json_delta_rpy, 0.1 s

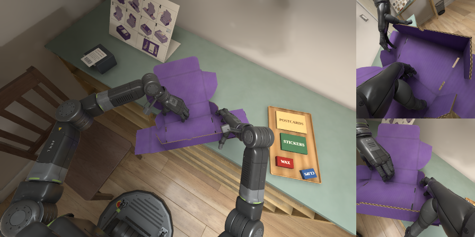R 645 -99 909, -23 23 -94, 87 48 -10, 96, tips 16 -37 107, 22 127 109, 6 129 109, -16 103 122, -31 125 83. L 615 105 852, -1 0 -100, -28 96 0, 78, tips 15 0 124, 21 -93 126, 4 -93 125, -12 -94 121, -27 -95 107. Base. Camera 319 -62 1602, 37 18 -91, 54 -84 5

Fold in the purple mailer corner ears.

{"right": {"position": {"x": -0.5, "y": -0.1, "z": 0.6}}, "left": {"position": {"x": 0.6, "y": -0.4, "z": -9.9}, "rotation": {"roll": 0.2, "pitch": 0.0, "yaw": -0.1}, "grip": 0.82}}
